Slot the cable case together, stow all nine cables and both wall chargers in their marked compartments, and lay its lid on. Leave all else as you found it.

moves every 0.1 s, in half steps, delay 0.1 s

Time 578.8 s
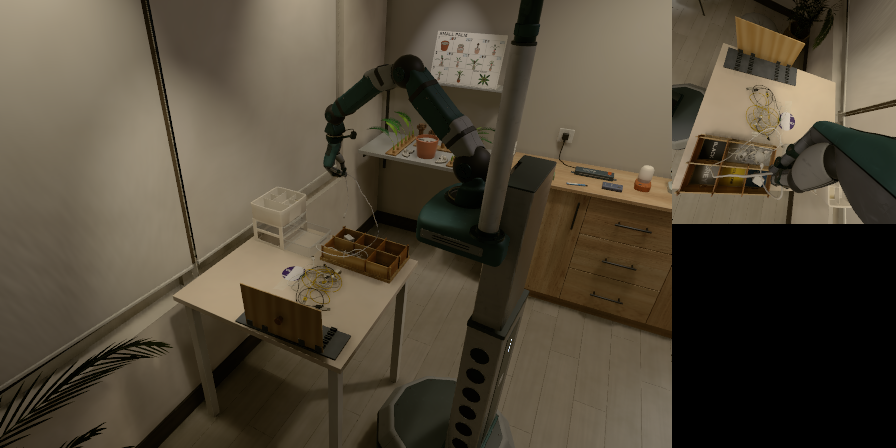C530 R508675659553581526426559469000t514542625i524548625m508551626e555568606

R497580512501562503500i497492497
R498576511501560503500
R499548506501538503500
R499518502
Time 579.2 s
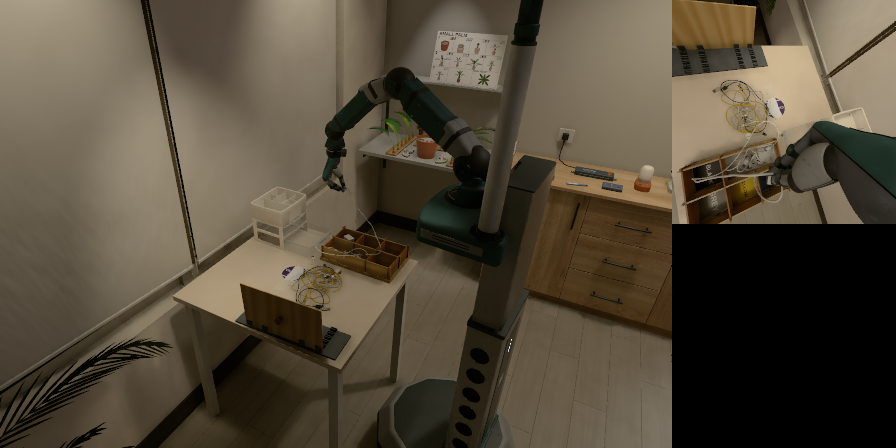C530 R508693660558581498419558506000t514542625i524548625m508551626e550580613

R500500500502502501500
hold
hold
hold
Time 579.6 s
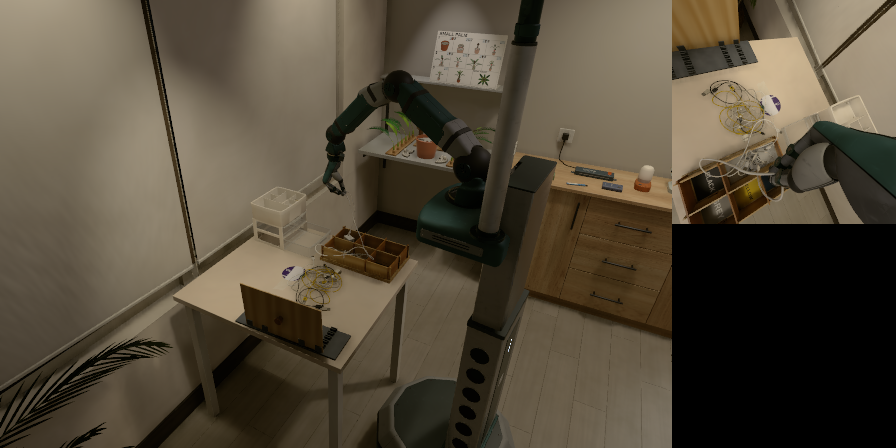C530 R508694660558582497419558509000t514542625i524548625m508551626e550580613

hold
hold
hold
hold
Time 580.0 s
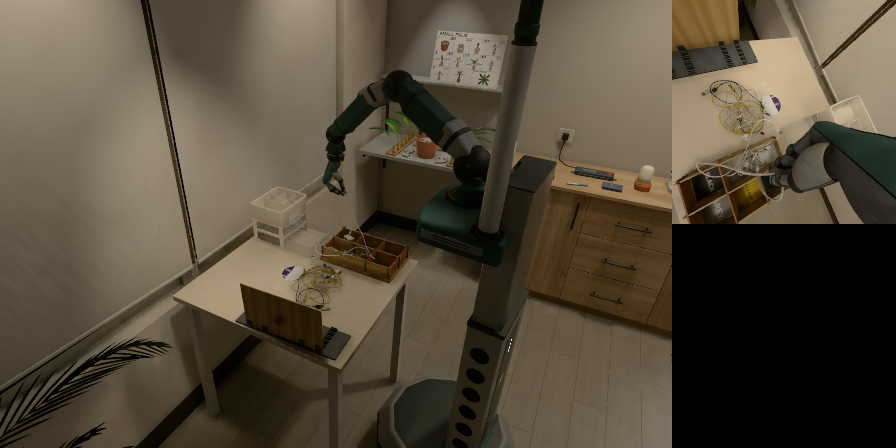C530 R508694660558582497419558509000t514542625i524548625m508551626e550580613

hold
hold
hold
hold
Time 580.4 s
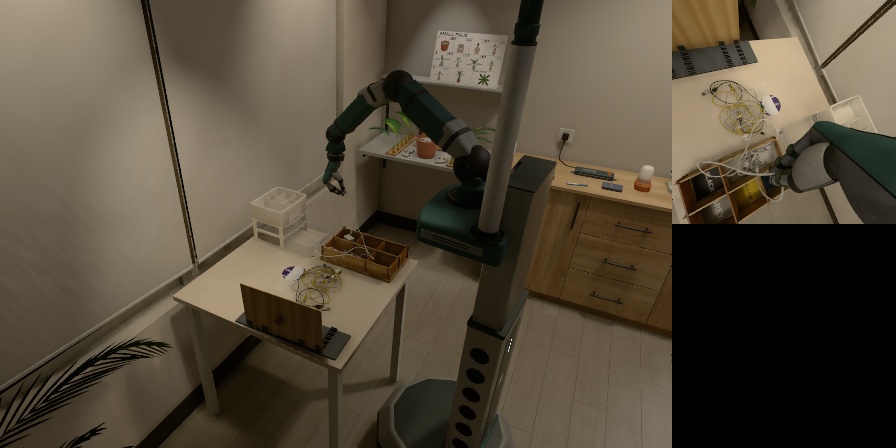C530 R508694660558582497419558509000t514542625i524548625m508551626e550580613

hold
hold
R515470497500494500500
R533440496500488500500
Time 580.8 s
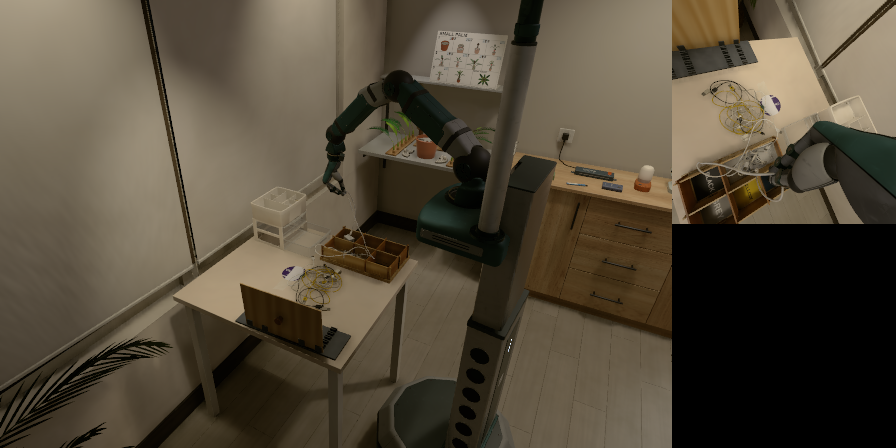C530 R508694660558582497419558509000t514542625i524548625m508551626e550580613

R543422493500486500500
R543424493500486500500
R540424495501486498500
R538426494499486497500
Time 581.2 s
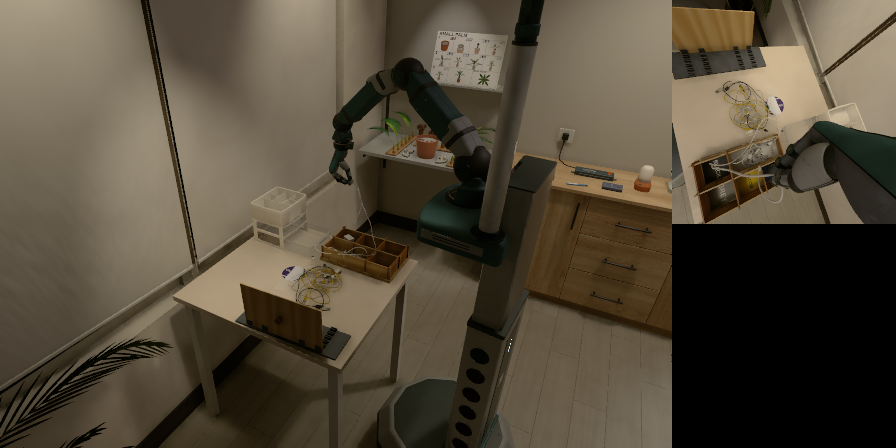C530 R516679659557582504418557501000t514542625i524548625m508551626e559566607

R541426494499486497500
R542426492499486497500
R537428492498486499500
R536430491498486499500
